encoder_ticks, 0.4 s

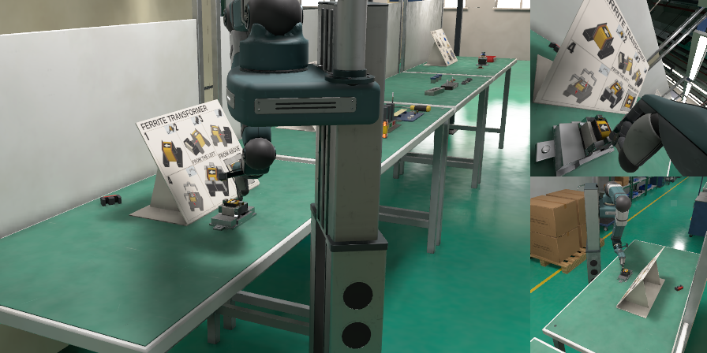R joints 83 86 131 -94 -2, 113 -325 72, 2 -33 -95, 14 -94 33, 0, tips 21 44 80, 17 47 124, 6 44 74. Torso joints 871. Base. Camera 199 1345 608, -9 -96 -28, -100 9 0
2995,3032,3540,983,2029,0,21,44,80,17,47,124,6,44,74,871,0,0,2048

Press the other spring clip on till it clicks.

2998,3053,3519,981,2026,0,21,44,80,18,48,124,6,43,75,871,0,0,2048
